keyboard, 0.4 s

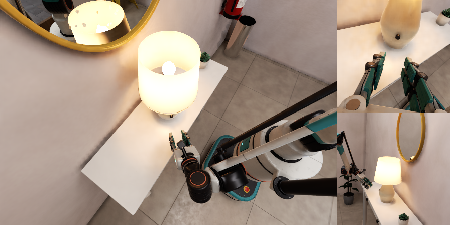R 54 660 204, -19 59 78, 97 0 24, 44. Camera 1572, 2 89 45, 100 -2 0

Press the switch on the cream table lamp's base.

> d1 r2 s4 z73
